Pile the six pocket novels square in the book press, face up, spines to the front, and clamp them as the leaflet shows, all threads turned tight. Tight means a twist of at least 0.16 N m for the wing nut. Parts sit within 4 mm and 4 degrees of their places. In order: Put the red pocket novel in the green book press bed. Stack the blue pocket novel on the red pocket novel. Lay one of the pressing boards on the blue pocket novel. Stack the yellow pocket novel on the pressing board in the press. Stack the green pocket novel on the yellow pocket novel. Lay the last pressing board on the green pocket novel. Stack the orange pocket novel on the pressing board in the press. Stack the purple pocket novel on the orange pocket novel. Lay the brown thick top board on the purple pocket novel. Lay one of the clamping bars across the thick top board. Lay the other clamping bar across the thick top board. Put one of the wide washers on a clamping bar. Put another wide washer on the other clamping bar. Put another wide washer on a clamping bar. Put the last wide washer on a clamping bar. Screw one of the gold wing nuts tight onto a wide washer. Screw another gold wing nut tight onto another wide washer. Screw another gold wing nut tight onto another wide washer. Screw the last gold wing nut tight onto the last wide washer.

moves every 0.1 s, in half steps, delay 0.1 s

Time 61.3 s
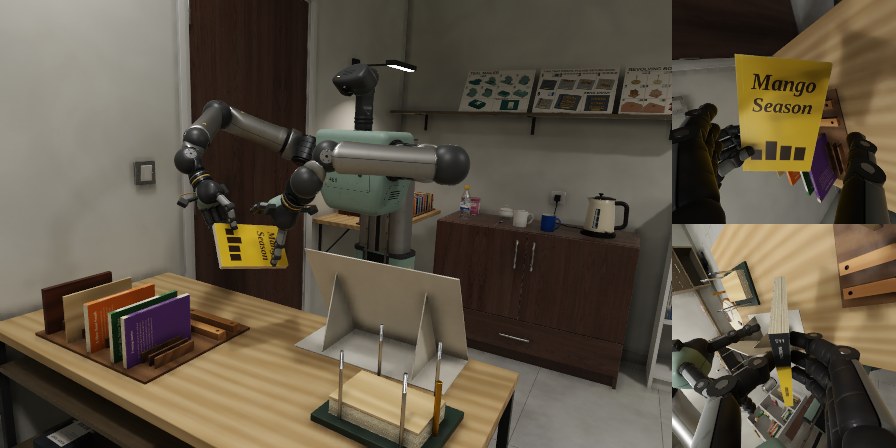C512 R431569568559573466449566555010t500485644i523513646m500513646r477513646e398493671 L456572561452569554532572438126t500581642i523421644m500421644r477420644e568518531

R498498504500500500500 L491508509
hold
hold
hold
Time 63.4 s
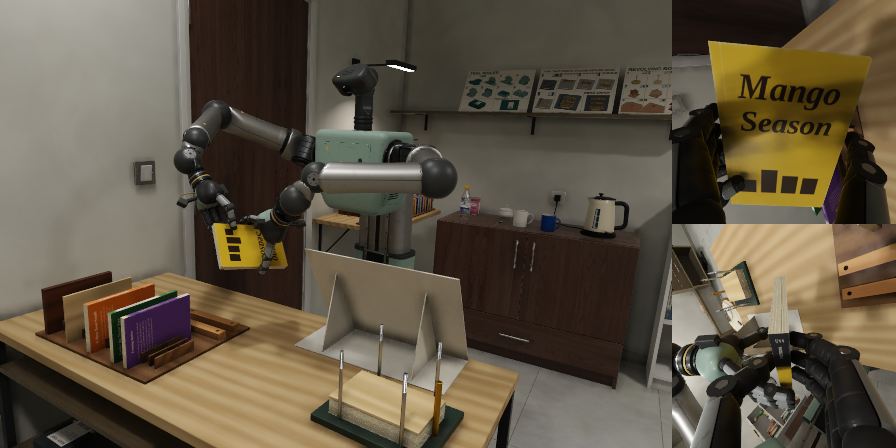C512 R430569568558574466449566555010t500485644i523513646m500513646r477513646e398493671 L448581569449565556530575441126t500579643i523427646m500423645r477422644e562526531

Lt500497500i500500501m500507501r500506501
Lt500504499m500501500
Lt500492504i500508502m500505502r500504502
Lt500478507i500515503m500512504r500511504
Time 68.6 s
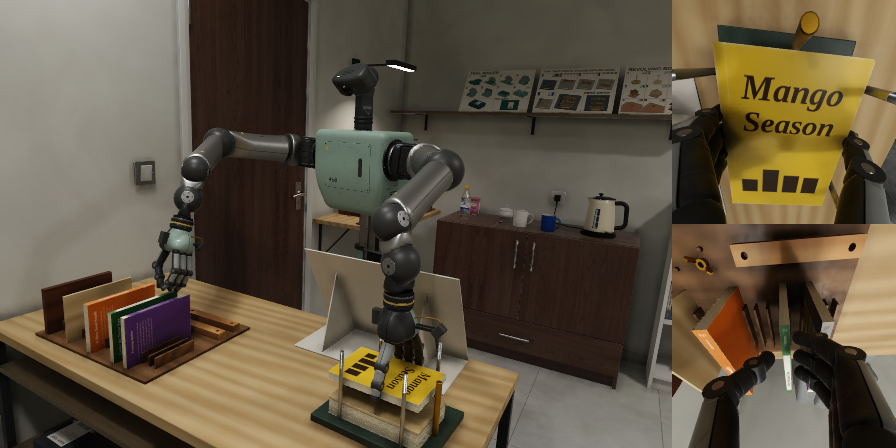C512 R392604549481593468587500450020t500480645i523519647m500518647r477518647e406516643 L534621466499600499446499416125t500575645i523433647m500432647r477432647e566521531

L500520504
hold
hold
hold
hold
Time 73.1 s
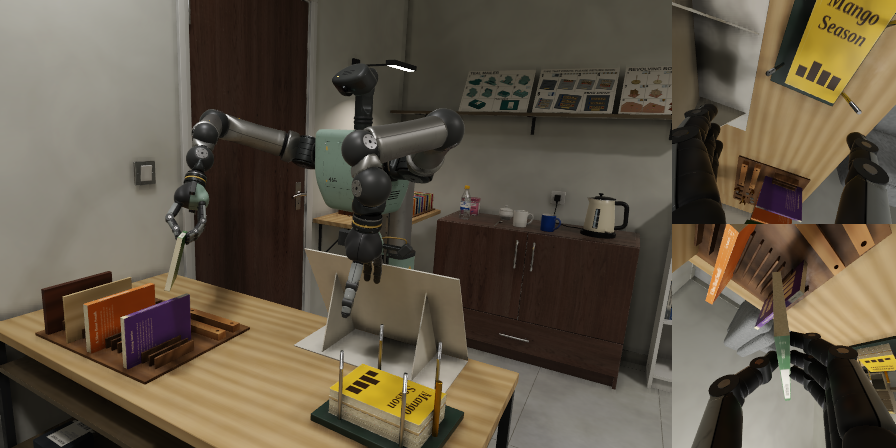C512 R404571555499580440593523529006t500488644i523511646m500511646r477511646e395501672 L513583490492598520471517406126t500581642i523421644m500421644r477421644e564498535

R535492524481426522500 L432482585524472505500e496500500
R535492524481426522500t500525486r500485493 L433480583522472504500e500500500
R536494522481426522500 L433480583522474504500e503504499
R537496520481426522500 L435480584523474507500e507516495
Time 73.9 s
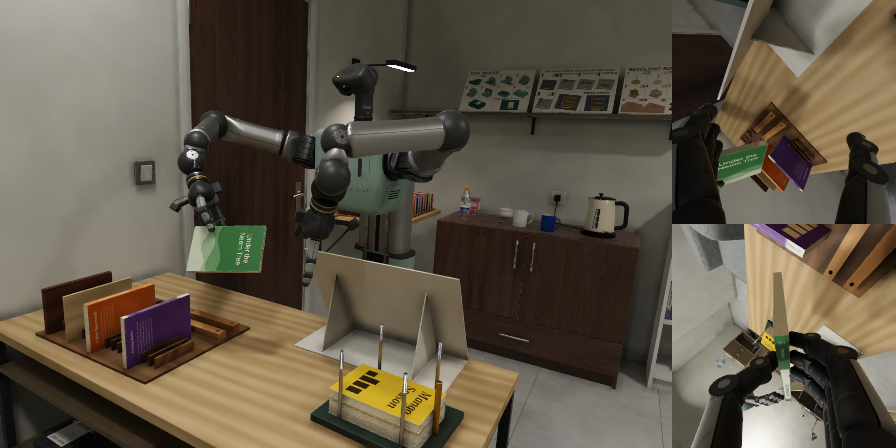C512 R420569563543570443508560580006t500488644i523511646m500511646r477511646e393501681 L484574527473585545508548413126t500581642i523421644m500421644r477421644e569500534

R537496520481430522500 L435480584522472504500
R533496518484438519500 L432482585522474506500
R527496513489450514500 L434484581523474507500
R516498508494470508500 L434492581522474506500
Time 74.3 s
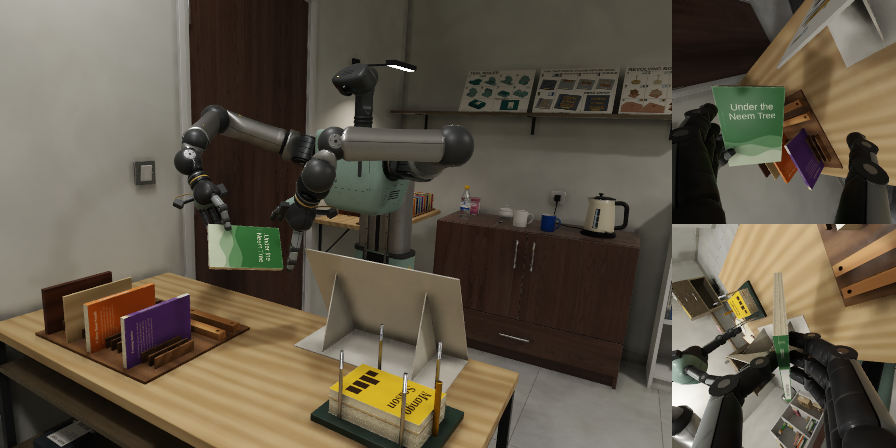C512 R428569567556572460460566563006t500488644i523511646m500511646r477511646e396496674 L469570545462576552523562425126t500581642i523421644m500421644r477421644e571509533

R505498504 L435504578517478506500
L443522566511486505500
L459536547
L479526525
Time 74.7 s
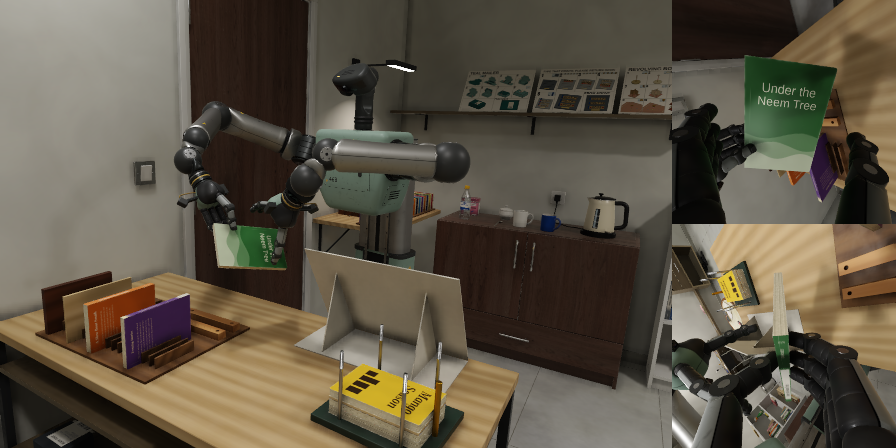C512 R430569568558574466449566555006t500488644i523511646m500511646r477511646e397494671 L456571561452568555532572438126t500581642i523421644m500421644r477421644e568518531

hold
R504496502498500499500 L502500501
hold
hold
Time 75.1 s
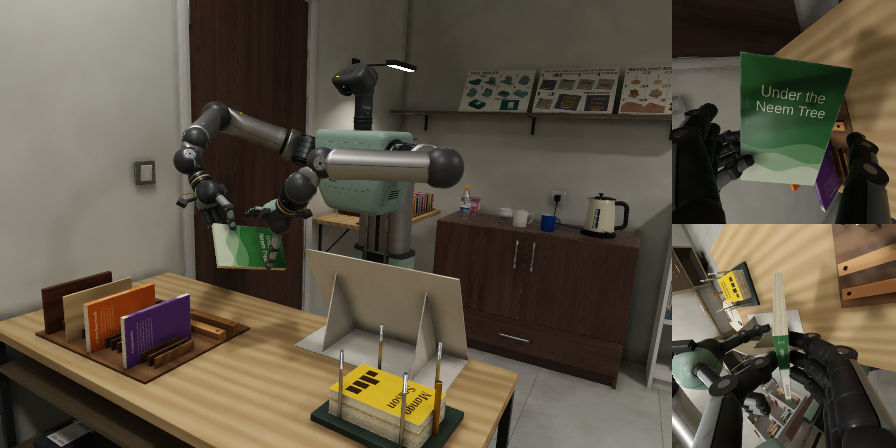C512 R430569568558573465449566555006t500488644i523511646m500511646r477511646e397494671 L453574564451568555531572438126t500581642i523421644m500421644r477421644e566520531

hold
L501500498
hold
hold
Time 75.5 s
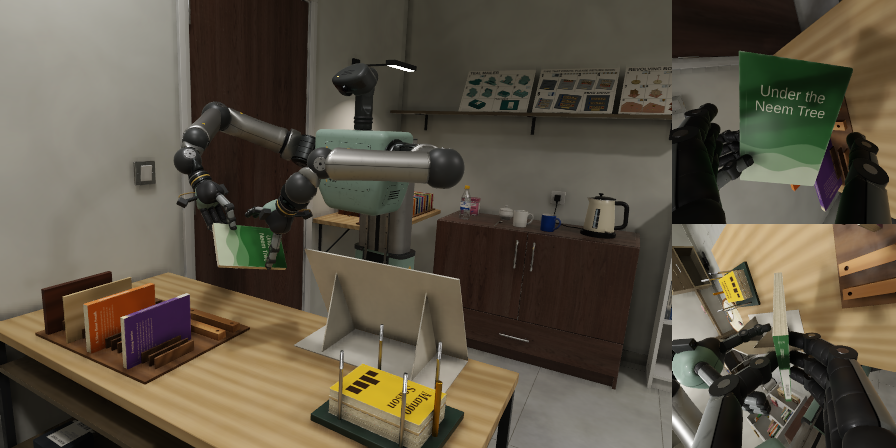C512 R430569568558573465449567555006t500488644i523511646m500511646r477511646e397494671 L453575564451568555531572438126t500581642i523421644m500421644r477421644e566520531

hold
R501498503 L489514508497504505500t500499500
L479530516496506509500t500498502i500501501m500502501r500502501
L477534520496504507500t500497502i500501500m500503501r500503501
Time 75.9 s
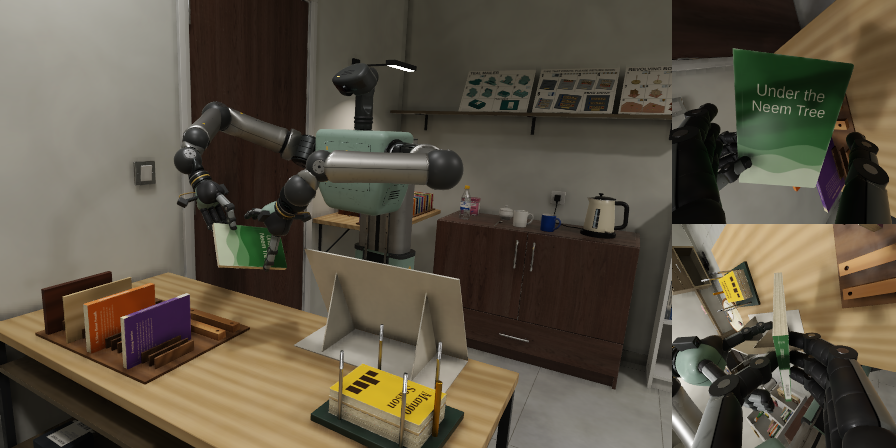C512 R430569568558573465449567555006t500488644i523511646m500511646r477511646e397494671 L451577565450567555528572437126t500581642i523421644m500421644r477421644e565521531

L481526520t500493503i500502501m500505502r500505502
L489512513t500498500m500501500r500501500
L498502508
Lt500503499
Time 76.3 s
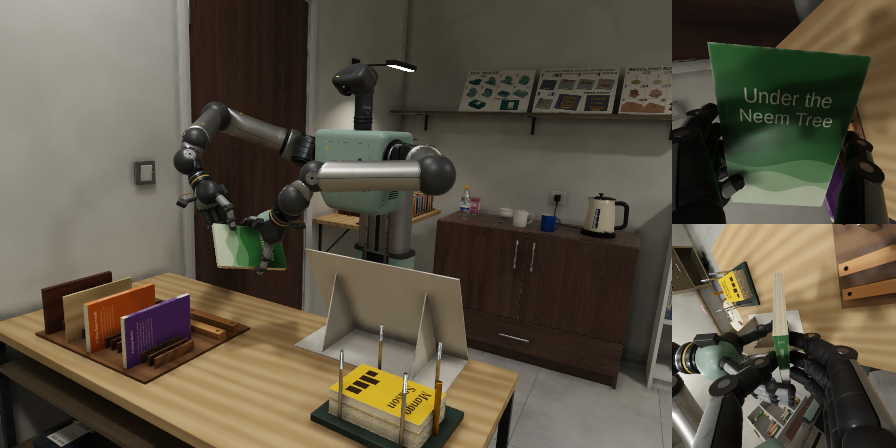C512 R430569568558573465449567555006t500488644i523511646m500511646r477511646e397494671 L448582568450567555526572436126t500577644i523423644m500424645r477424645e561525531

Lt500502500m500500501r500500501
Lt500497502i500503502m500504502r500504502
Lt500493502i500507502m500508502r500508502
Li500510502m500506501r500506501
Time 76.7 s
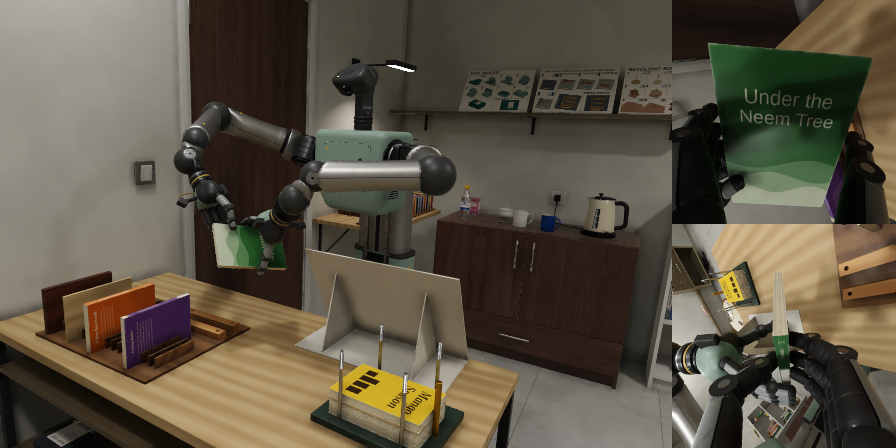C512 R430569568558573465449567555006t500488644i523511646m500511646r477511646e397494671 L448582568449567555526572436126t500578644i523424645m500425646r477425646e561525531

Lt500494501i500507501m500504501r500504501
Lt500503499i500500501m500501500r500501500
Lt500492503i500505502m500507502r500507502
Lt500479507i500512504m500513504r500513504
Lt500468507i500517504m500517504r500517504
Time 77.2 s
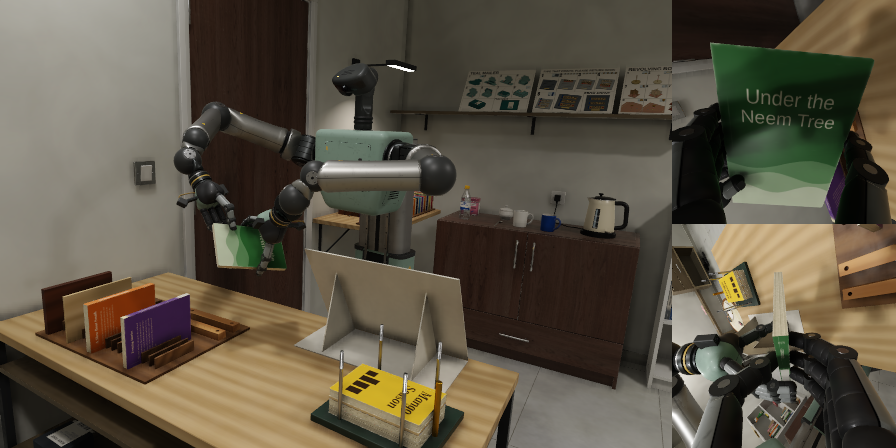C512 R430569568558573465450567555006t500488644i523511646m500511646r477511646e397494671 L448582568449567555526572436126t500575644i523430647m500430647r477430647e561525531

Lt500469507r500517504
Lt500467507i500519503m500519503r500519503
Rr500484492
Li500518503
Rt500519491i500489496m500490496r500488495
Rt500507498i500496499m500497499r500496499
Rt500499500i500501500m500501500r500501500
hold
Rt500500499i500501500m500501500r500501500
Rt500500499
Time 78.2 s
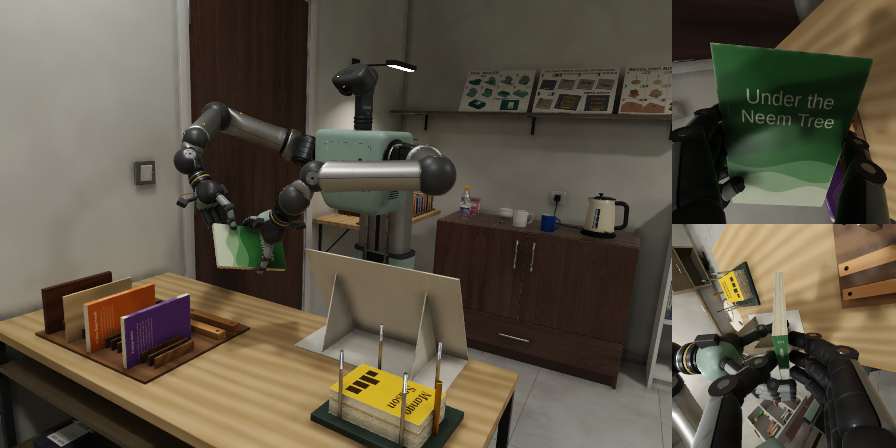C512 R430569568559573465450567555010t500485645i523513647m500513646r477513647e397495672 L448582568449567555526572436125t500574645i523431647m500431646r477431646e561525531

Rt500498500i500502500m500502500r500502500
Rt500498499i500503499m500502499r500503499
Rr500502499
Rt500499500i500502500m500501500r500502500
R501496503t500498501i500502501m500502501r500503501 L502498501
R489484508t500495501i500504501m500505501r500505501 L511506492498502499500
R475472515501504498500t500497500i500502500m500503500r500503500 L519516478496504500500
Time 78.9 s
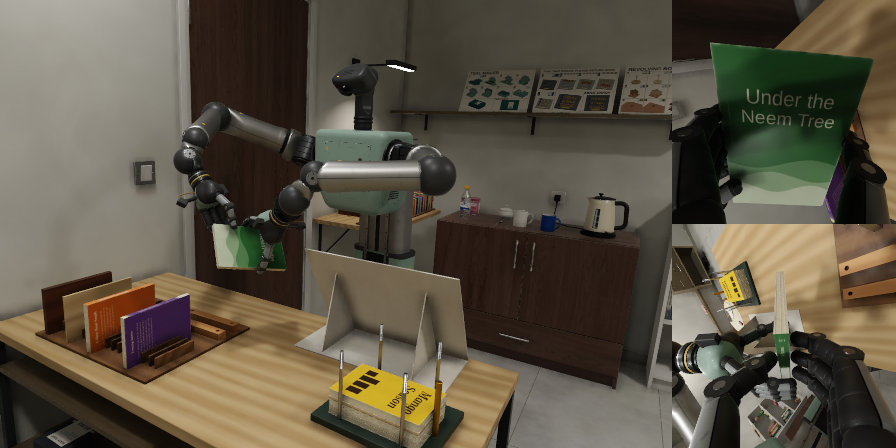C512 R430569568559573465450567555015t500483644i523516646m500516646r477516646e397494672 L448582568449567555526572436125t500574645i523431647m500431646r477431646e561525531

R455476518505522494500t500497500i500502500m500503500 L526514446487514498500
R442490518511542487500t500499500i500499500m500500501 L529508414478524494500e468452502
R435506515515558483500i500499500m500500501r500499500 L528500398476528495500e454440507
R432518511517568479500t500501500m500499500r500498500 L529500396474530494500e446440509
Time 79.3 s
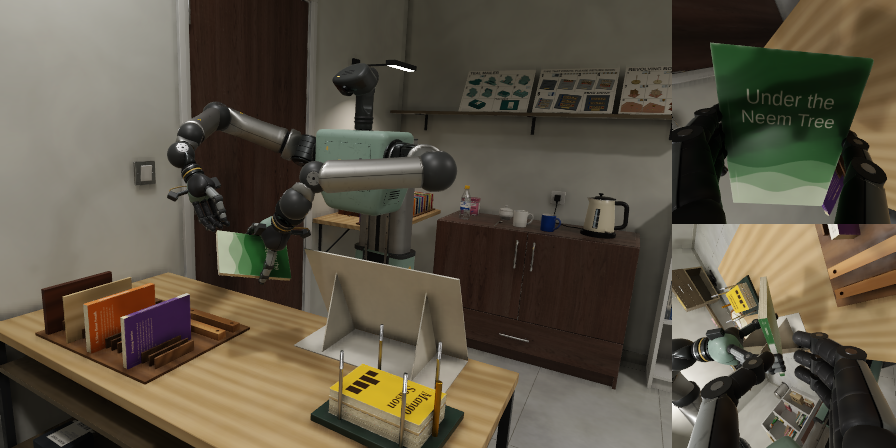C512 R421565571556572458463567565021t500480645i523519647m500519646r477519647e395495679 L453585556456572553520566428125t500574645i523431647m500431646r477431646e560520531

R434522508518570477500t500502499m500498499 L533500396475530492500e435442515
R437524507518570477500t500507498i500497499m500496498r500497499 L539500397475530492500e436446518
R437522505517572479500t500502500i500499500m500498500r500499500 L546498400474528494500e441452520
R438524508517572479500t500504499i500497499m500498499r500498499 L555498405474528494500e450458520
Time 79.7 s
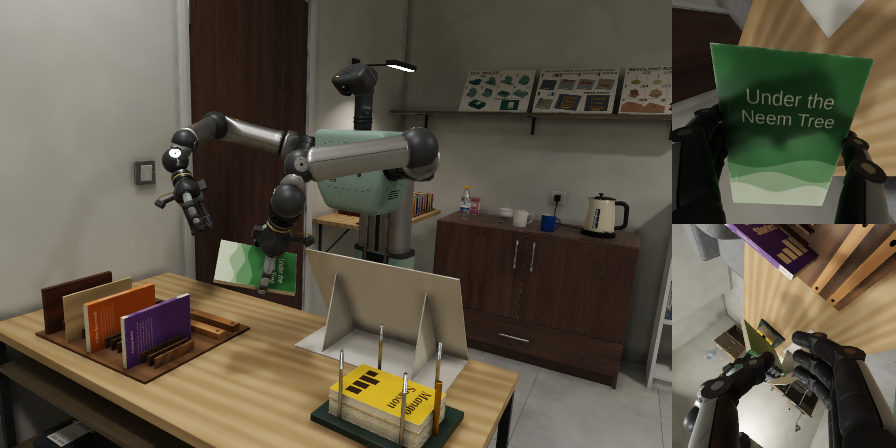C512 R406569573542570442512559580018t500481644i523517647m500517646r477517646e391503690 L459586533470583548505551414125t500574645i523431647m500431646r477431646e549508534

R439522506517570479500t500498501i500500501m500501500r500500501 L565498412476526495500
R437526505519570478500t500501500i500499500m500499500r500499500e497512501 L574498416476524495500
R437526502519570480500t500506498i500497499m500497499r500497499e500504491 L580500423478524494500e488488507
R438530503517570479500t500499501i500499500m500502501r500499500e499506484 L585502430480522495500e495498502
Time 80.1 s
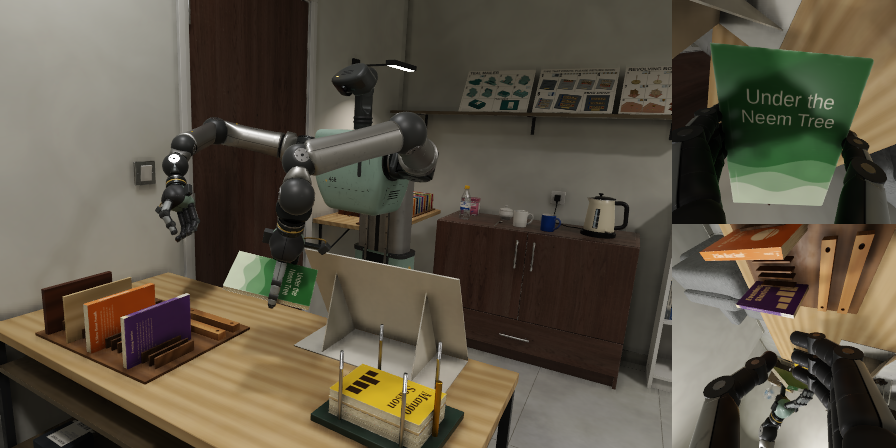C512 R391575574520573434561543566015t500483644i523516647m500516646r477516647e390507695 L472587513481591537489535407125t500574645i523431647m500431646r477431646e544500537

R438530503517572479500t500504499i500497499m500499500r500497499 L590502435480520495500
R437530505519572480500t500497502i500501501m500501501r500501501 L592500438482520496500
R438532503519570478500t500498501 L593500441482520496500e521502494
R435534502518570477500 L593500441483520494500
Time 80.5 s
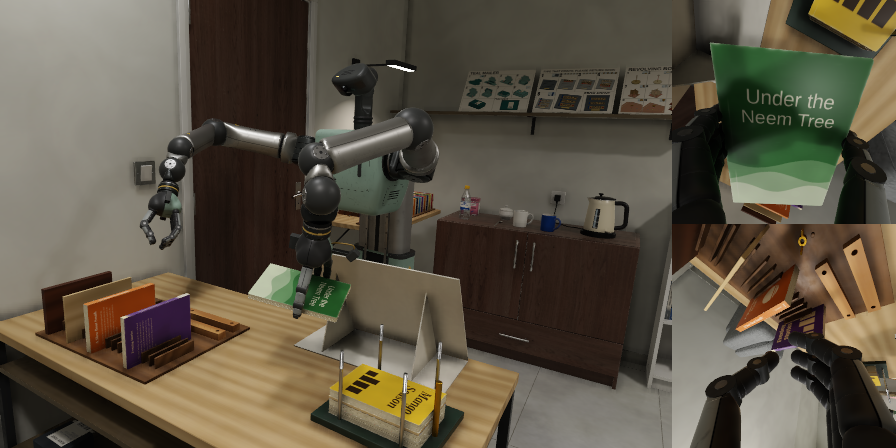C512 R376582575499580440593523528012t500486644i523514646m500515646r477514646e390509691 L491588498489596526474522406125t500574645i523431647m500431646r477431646e548498537

R435534502517572479500 L593502441483520494500
R437536502519570480500 L589502441482520496500e528508493
R436538500516568481500 L591500442482520496500e533516492
R438546494515564483500 L592502443482520496500e532514493
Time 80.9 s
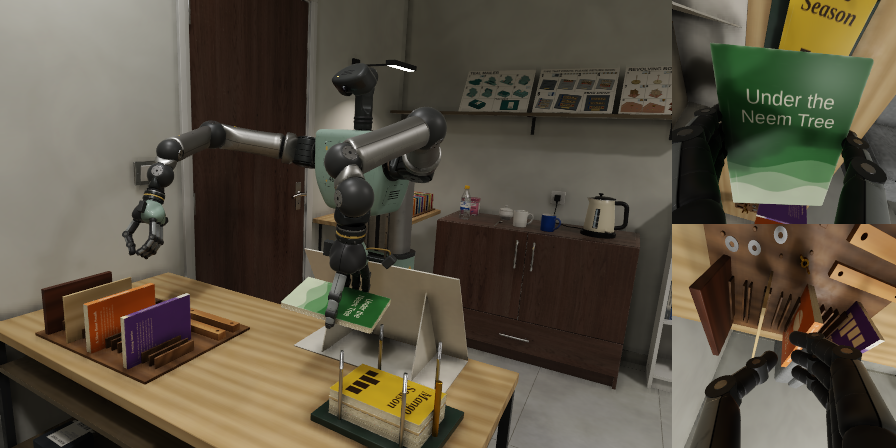C512 R361591575485588455598506479014t500484645i523515647m500516646r477515647e391511678 L510589483495599514460511409125t500574645i523431647m500431646r477431646e556498535

R459554489510540489500 L590506444482520496500e534516494
R478554485504516495500 L584516447484518497500e529526492
R491534491 L560548465488512497500e517546488
L533582483493508496500e503566486
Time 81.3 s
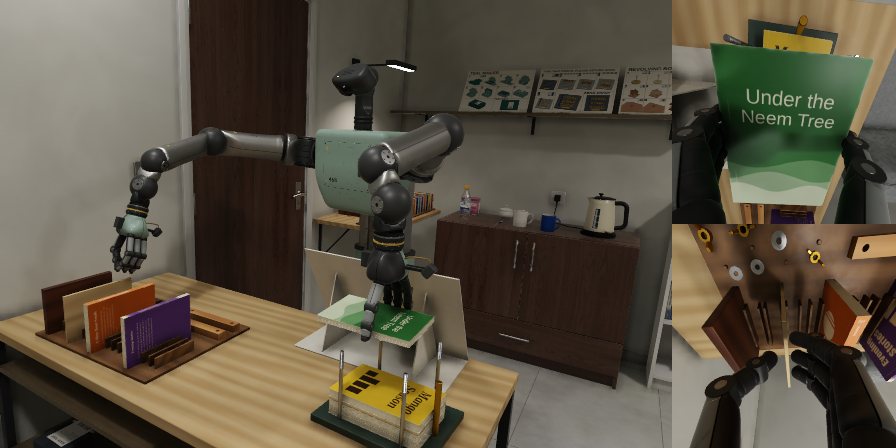C512 R351602573482593468586499450014t500483645i523515647m500516646r477515647e395517663 L529591469499600502447501415125t500574645i523431647m500431646r477431646e565502534

L512602495e486578487
L504602500e483576489
L501590503e478566494
L501570503e478560496
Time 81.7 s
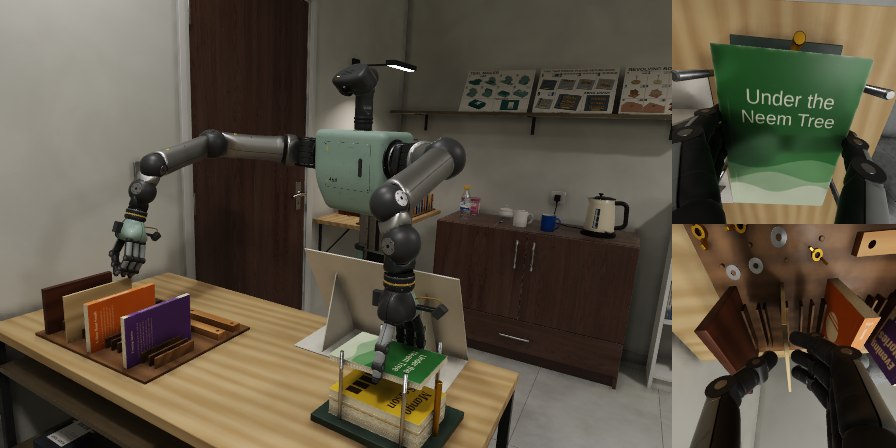C512 R351604572481593467586500450014t500483645i523515647m500516646r477515647e395518662 L534612466500600499445499417125t500574645i523431647m500431646r477431646e566516531

L500538504
L502510505
hold
hold
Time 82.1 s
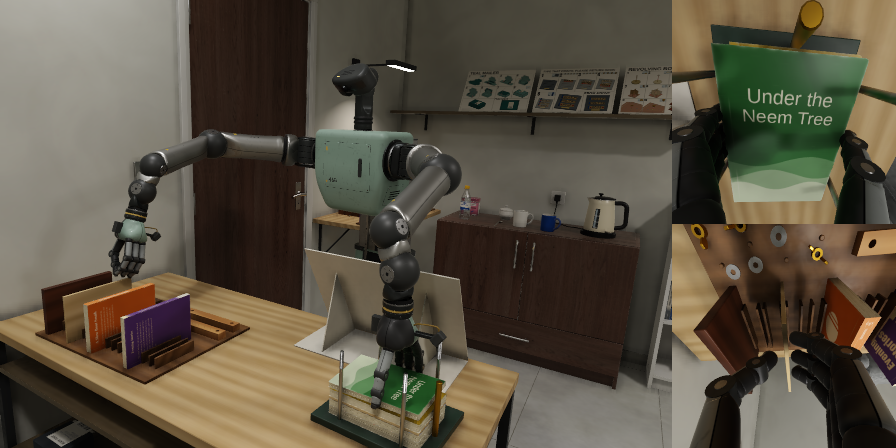C512 R351604572481593467586500450014t500483645i523515647m500516646r477515647e395518662 L534622466500600499445499417124t500573645i523432647m500432647r477431646e564524531

hold
hold
L500496504
L499494506
hold
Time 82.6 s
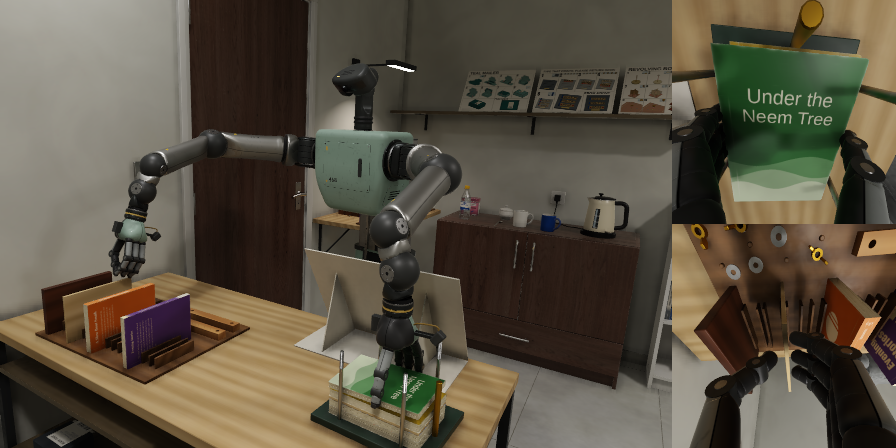C512 R351604572481593467586500450014t500483645i523515647m500516646r477515647e395518662 L534622466500600499445499417124t500573646i523432647m500432647r477431646e564524531

hold
hold
R497506496 L504498502498500504500t500468507m500518504r500519504
R494516490 L506502501496500507500
R495520488 L510504498496500507500
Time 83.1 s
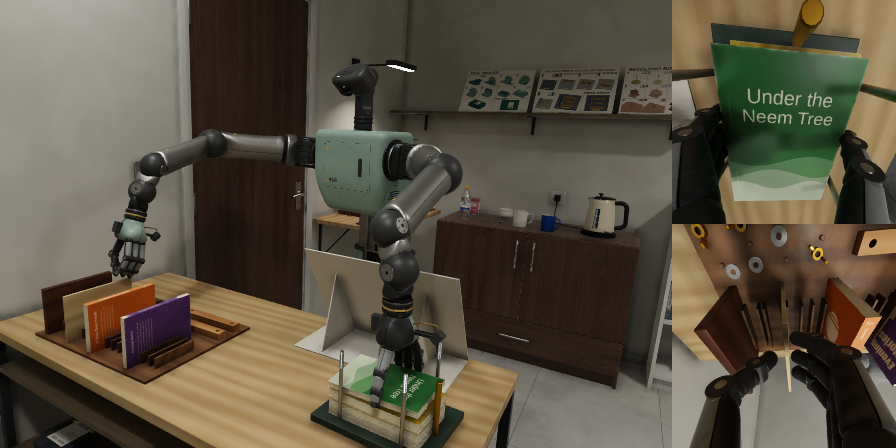C512 R350604572482593467586500450014t500483645i523515647m500516646r477515647e396518661 L534622466499600498445498417124t500573646i523432647m500432647r477431646e566524531

R496516489501500503500 L508502497496500507500
R495516493
R495518496
R496518498 L502502501
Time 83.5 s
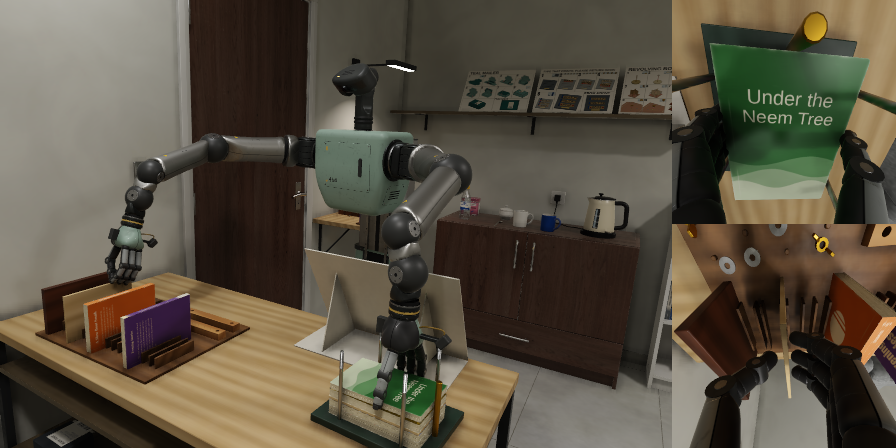C512 R349609569481593468586501450014t500483645i523515647m500516646r477515647e398521656 L535623465495600496445494417124t500574646i523432647m500432647r477432647e570524531

R496516498t500501500i500498500m500499500r500498500 L500506500t500476506i500512503m500513503r500514503
R501508498t500504500i500495500m500495500r500495500 L502504501t500492503i500504501m500504501r500505501
R502500501 Lt500501500i500499500m500499500r500499500
Rt500504500i500494500m500495500r500495500
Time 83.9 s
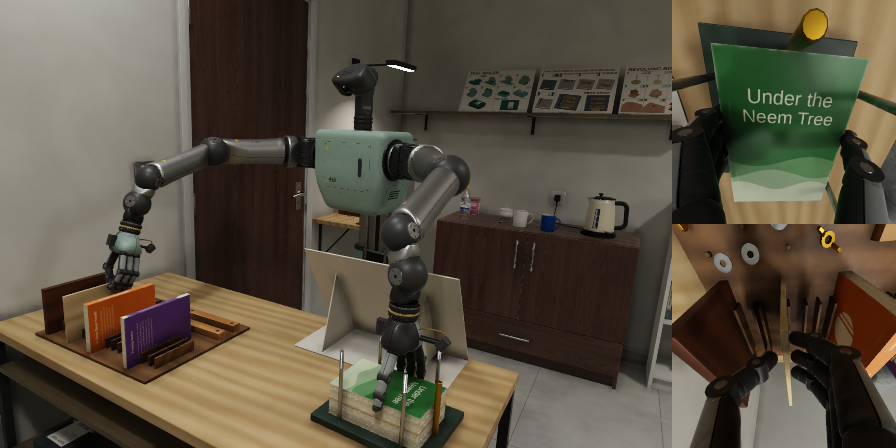C512 R348612568481593468586501450013t500484645i523514647m500515647r477514647e399524653 L535624464494600496445494417125t500574646i523431647m500431647r477431646e570525531

Rt500504500i500494500m500495500r500494500 Lt500501500
Rt500504500i500494500m500495500r500495500 L501500503i500499501m500500501r500500501
Rt500499500i500499499m500495500r500495500 Lt500502499i500497501m500497501r500498501
Rt500501500i500498499m500499500r500498500 Lt500505497i500493499m500493499r500493499
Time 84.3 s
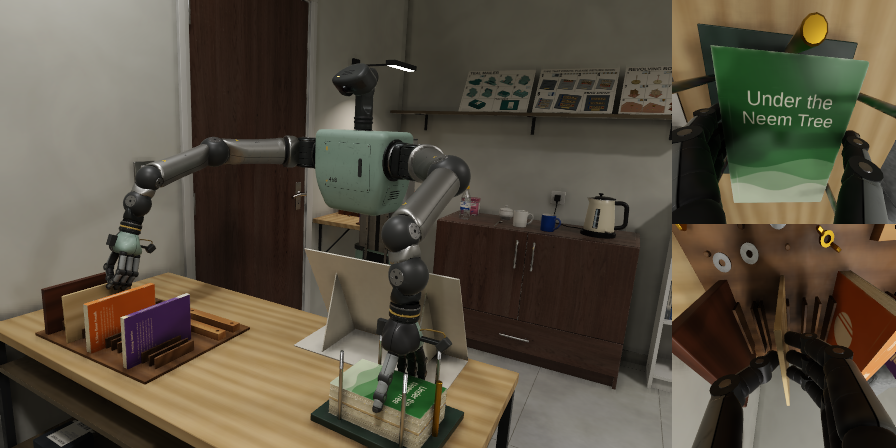C512 R348612568481593468586501450004t500487645i523509648m500509647r477508647e399524653 L535624464495600496445494417126t500577645i523429646m500429646r477429646e569525531

Rt500511495i500493497m500496498r500494497 Lt500506496i500494498m500494498r500494498
Rt500522489i500488495m500491495r500490495 Lt500504497
Rt500529483i500484493m500487493r500486492 Lt500501499
Rt500527484 Lt500498501
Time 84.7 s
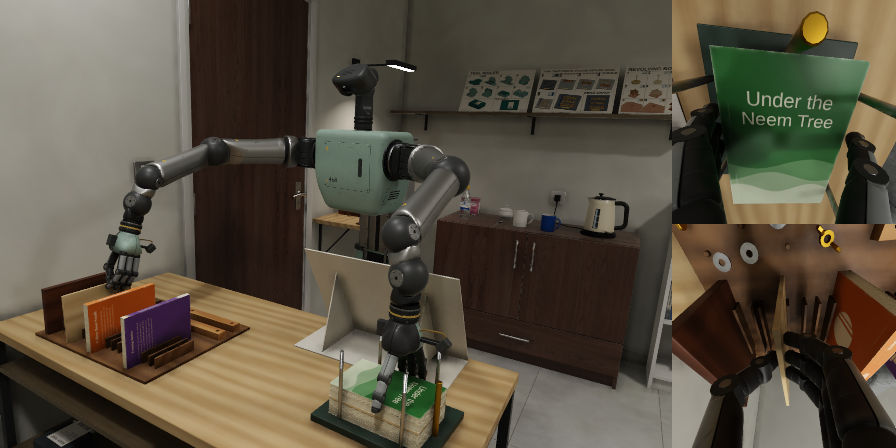C512 R348612568481593468586501450002t500488645i523508647m500507646r477506647e399524653 L535625464495600496445494417126t500581642i523423645m500423645r477423645e569525531

Rm500487494r500486493
hold
R500494504 L500492504
R500474504 L500468504t500502499i500498499m500498499r500498499
R502448505 L500438504t500502499
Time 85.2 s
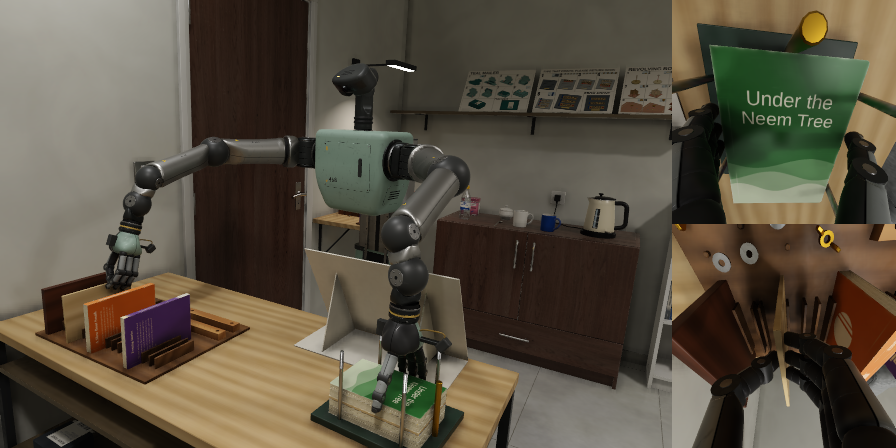C512 R348612568481593468586501450000t500489644i523507647m500507646r477506646e399524653 L535624464495600496445494417126t500579643i523422645m500423645r477423645e569525531

R503422508 L502412505
R505406512e501446507 L502398505i500499499m500499499
R508394515 L499392506
R514396518500494500500 L495396511502498501500
